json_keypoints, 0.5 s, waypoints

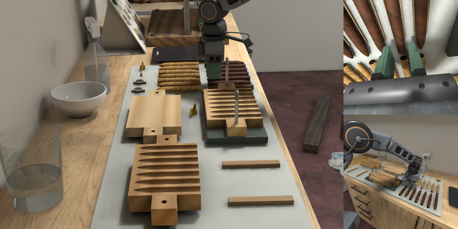R 426 -386 59, 1 0 -100, 32 95 0, 28. Base. Camera 987 962 557, -28 -88 -40, -95 32 -3
{"arm": {"points": [425.3, -386.1, 178.9, 418.5, -408.8, 58.9, 433.7, -363.5, 58.9]}, "base": [0.0, 0.0, 0.000]}

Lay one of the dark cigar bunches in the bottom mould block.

{"arm": {"points": [423.5, -384.5, 151.9, 418.2, -400.7, 31.8, 429.4, -367.8, 31.9]}, "base": [0.0, 0.0, -0.001]}
